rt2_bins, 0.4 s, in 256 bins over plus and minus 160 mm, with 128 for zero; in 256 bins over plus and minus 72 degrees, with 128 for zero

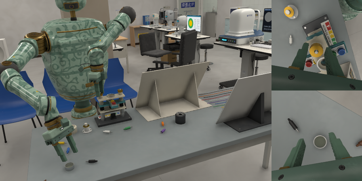R 619 -364 69, 33 14 -93, 40 -92 0, 52. L 370 -60 176, 0 0 -100, -54 84 0, 35. Base. Camera 1423 -637 603, -74 58 -34, 63 77 -7

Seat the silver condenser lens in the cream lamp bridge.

0 128 128 128 128 128 128 135 128 128 127 128 128 128 254 128 128 128
